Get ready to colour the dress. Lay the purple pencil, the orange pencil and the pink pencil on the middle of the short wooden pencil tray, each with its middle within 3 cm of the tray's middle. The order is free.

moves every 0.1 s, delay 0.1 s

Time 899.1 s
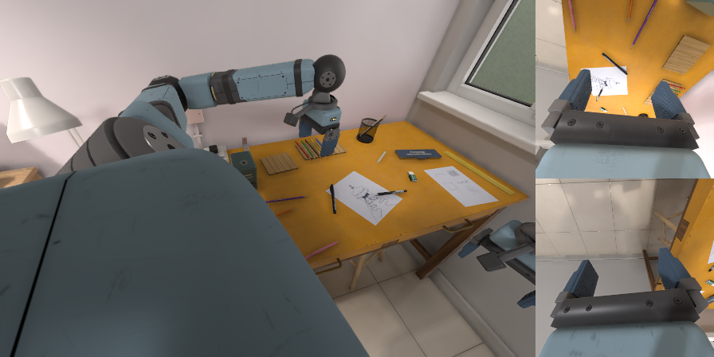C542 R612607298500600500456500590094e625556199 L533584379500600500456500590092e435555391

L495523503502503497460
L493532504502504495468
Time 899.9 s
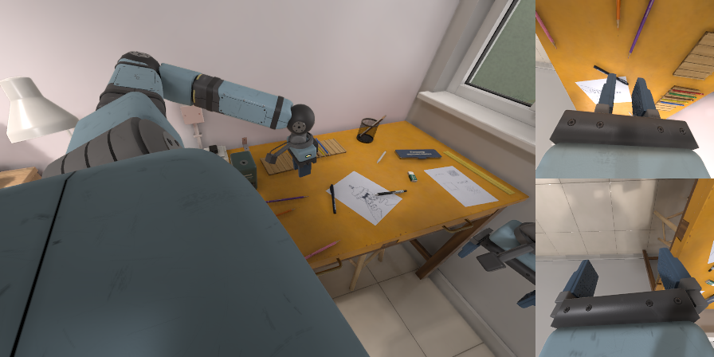C542 R611607298500600500456500590094e625556199 L527614383515599505469500595027e424541388

L491539506502505494500
L491539505502505493500
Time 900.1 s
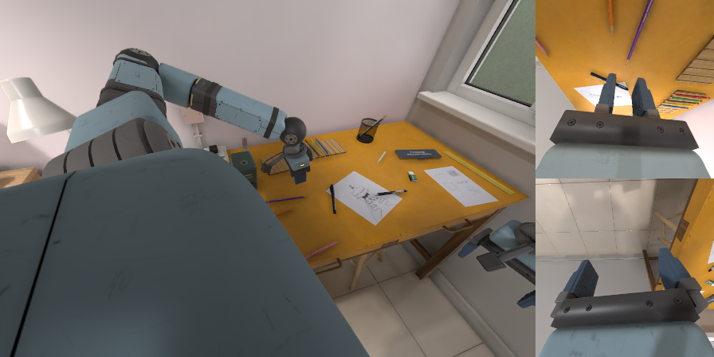C542 R611607298500600500456500590094e625556199 L525623384520598506473500596027e423540388

L492538505502505493500
L492536505501505494500
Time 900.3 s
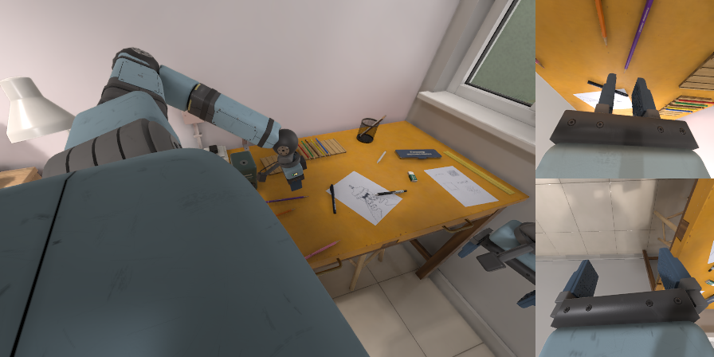C542 R611607298500600500456500590094e625556199 L523631385526596506477500597027e423539387

L493529503501504496500
L495520503501503497500
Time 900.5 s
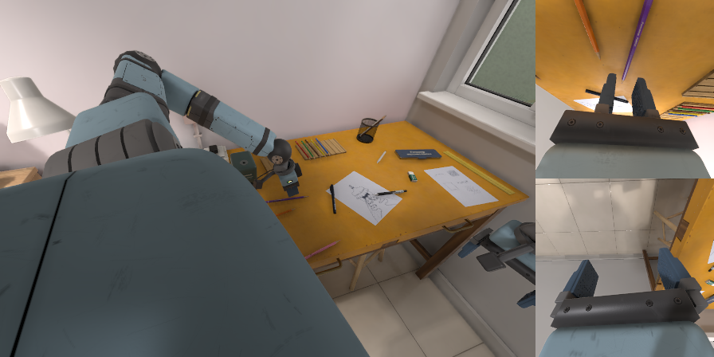C542 R611607298500600500456500590094e625556199 L521639386530595506480500598027e423541387

L498510501
L499504500
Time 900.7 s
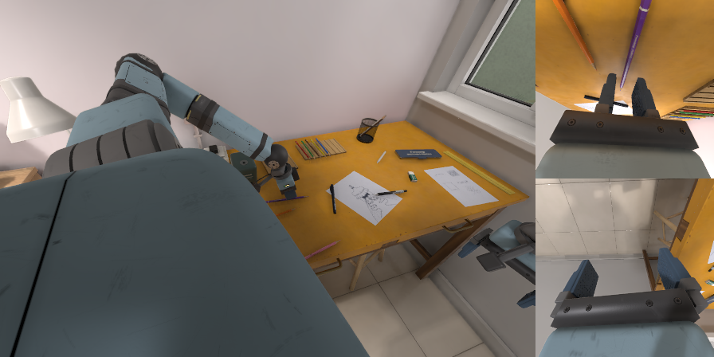C542 R611607298500600500456500590094e625556199 L520643387532595506483500598027e423542388

hold
hold
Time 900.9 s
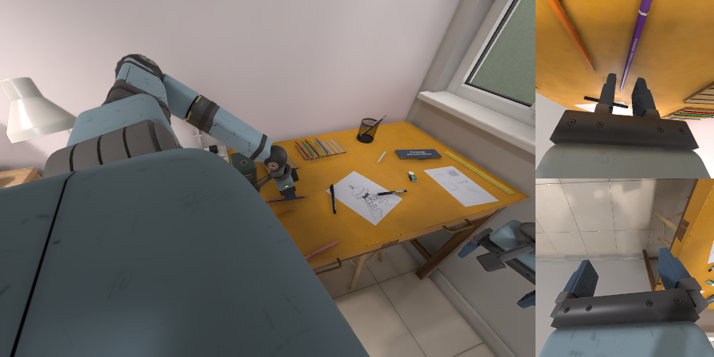C542 R611607298500600500456500590094e625556199 L520643387532595506482500598027e423543388

L500500500
L500503500
L501507500
L501510500
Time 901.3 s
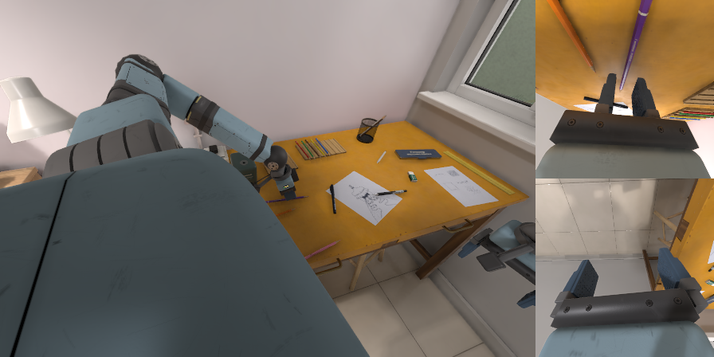C542 R611607298500600500456500590094e625556199 L520644387532595506482500598027e423543388

L500510500
L500507500
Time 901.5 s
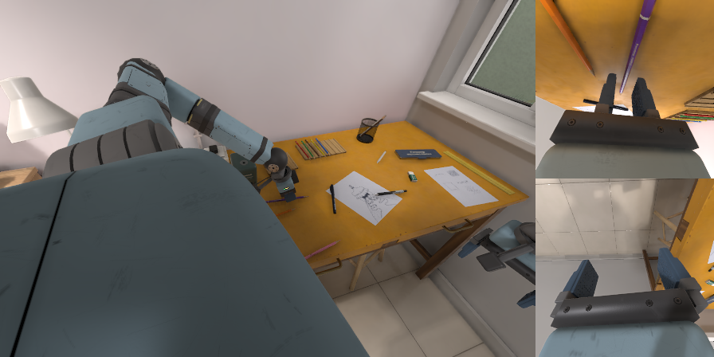C542 R611607298500600500456500590094e625556199 L520646387532595506482500598027e423545388

L500504500500500500472
L500502501
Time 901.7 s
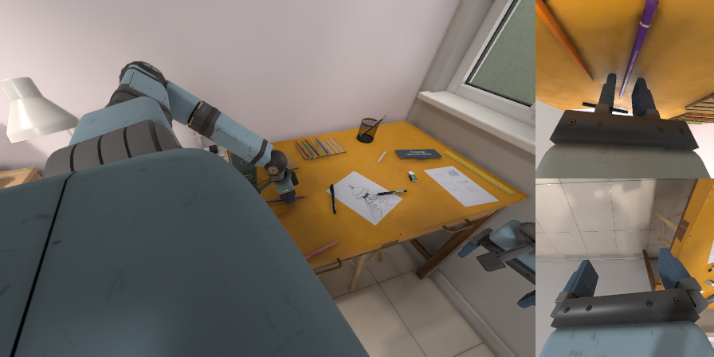C542 R611607298500600500456500590094e625556199 L520648386532595506482500598027e423547388

hold
hold
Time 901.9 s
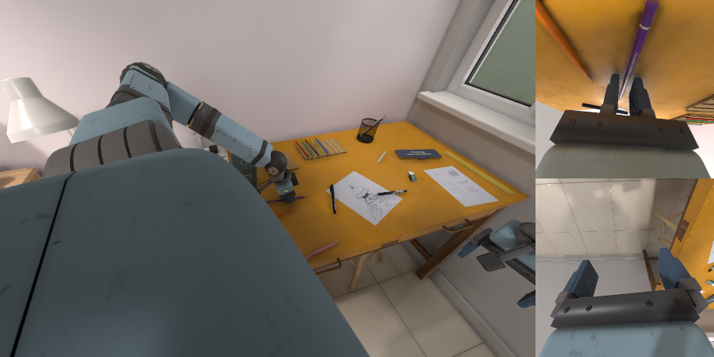C542 R611607298500600500456500590094e625556199 L520648387532595506482500598008e423547388

L501498500
L501492500
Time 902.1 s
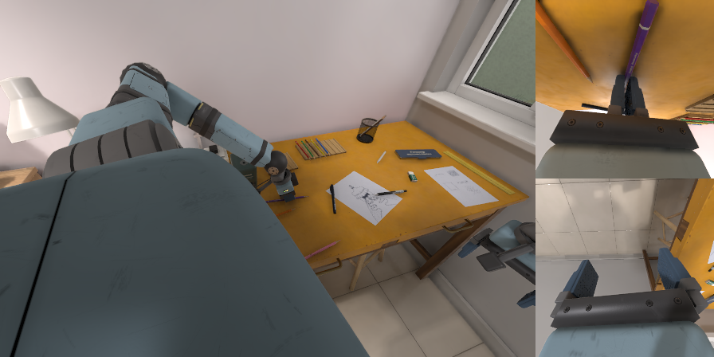C542 R611607298500600500456500590094e625556199 L520648387532595506482500598006e423547388

L500485502500498500500
L500479510500491500500
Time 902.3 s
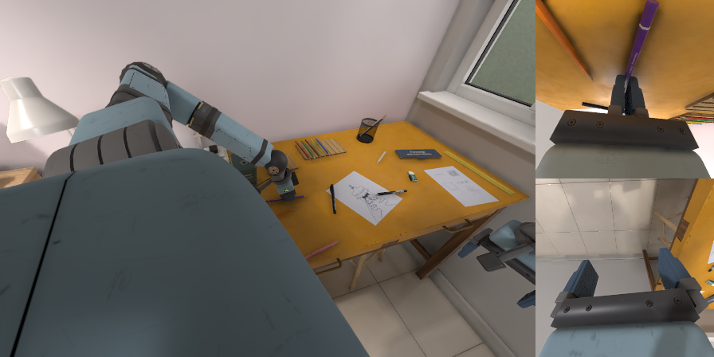C542 R611607298500600500456500590094e625556199 L520647387532595506482500598006e423546388

L500477519500484500500
L500483527500478500500
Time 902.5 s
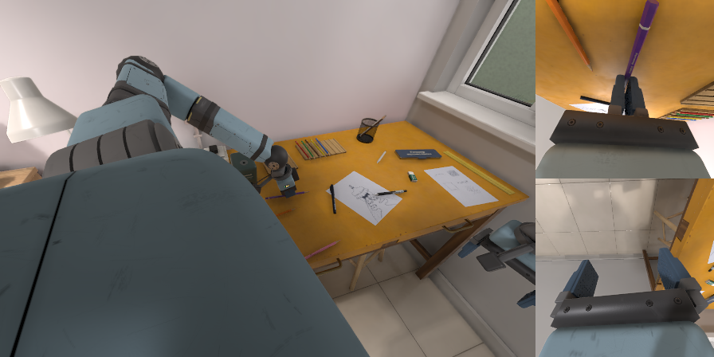C542 R611607298500600500456500590094e625556199 L520642389531595508476500597006e423542388

L499491533500473500500
L499497535500471500500
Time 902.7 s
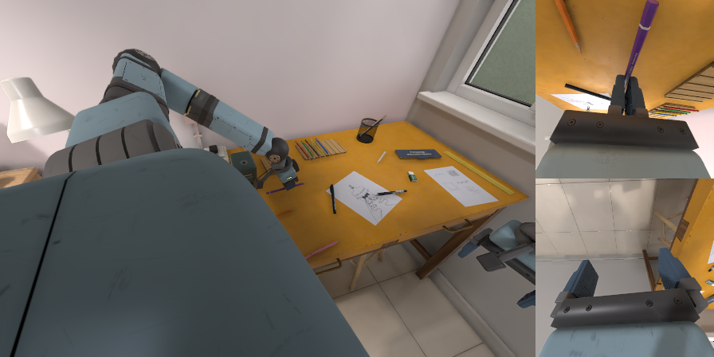C542 R611607298500600500456500590094e625556199 L520638395530595513461500592006e422540388

L499500535501471500500
L498500534501471500500
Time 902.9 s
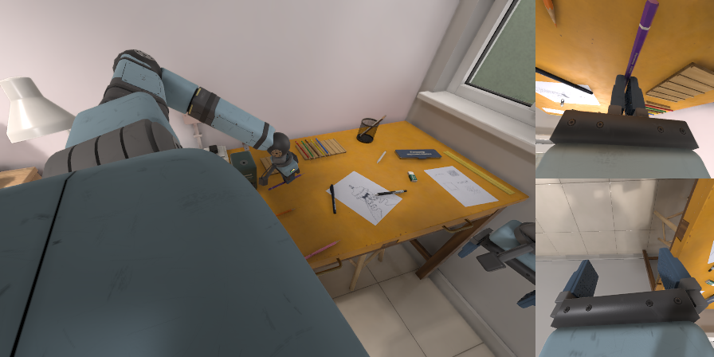C542 R611607298500600500456500590094e625556199 L520637402526595519441500581006e423541388

L498500534500470500500
L498500534500470500500
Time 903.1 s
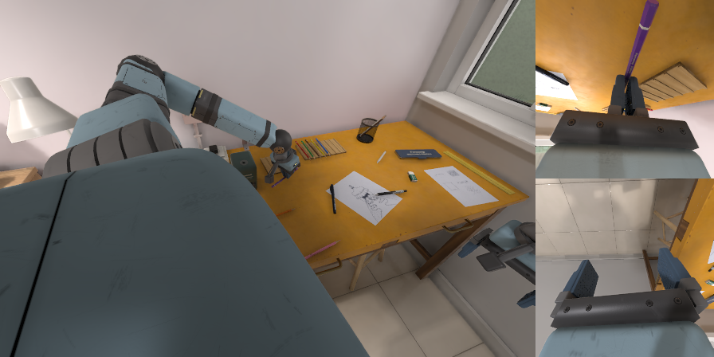C542 R611607298500600500456500590094e625556199 L520637410521595524425500566006e423544388

L497500533500471500500
L497500533501471500500
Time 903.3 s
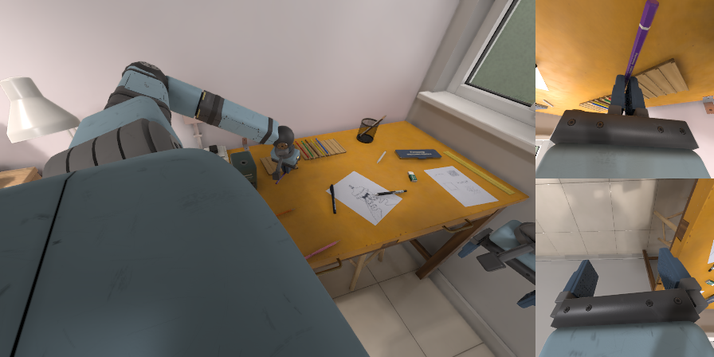C542 R611607298500600500456500590094e625556199 L519637418515595528411500546006e425548388

L497500532501471500500
L497503531500471500500
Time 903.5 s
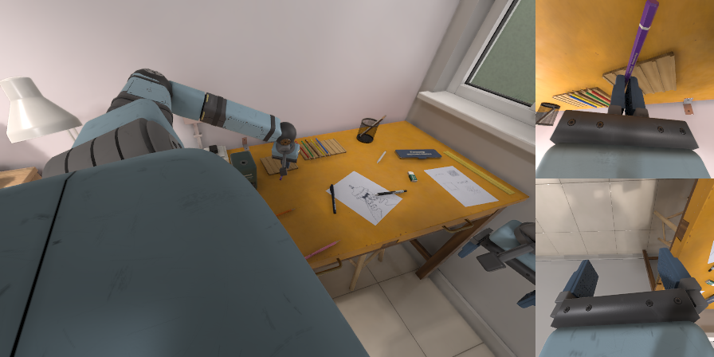C542 R611607298500600500456500590094e625556199 L518637425508595531403500525006e426552388

L497506530500471500500
L497509528500473501500
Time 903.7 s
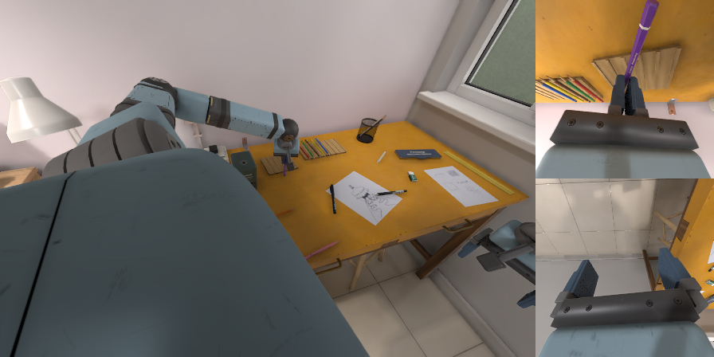C542 R611607298500600500456500590094e625556199 L518638432501595532400500503006e428557388

L498510524501477500500
L499509516501484500500
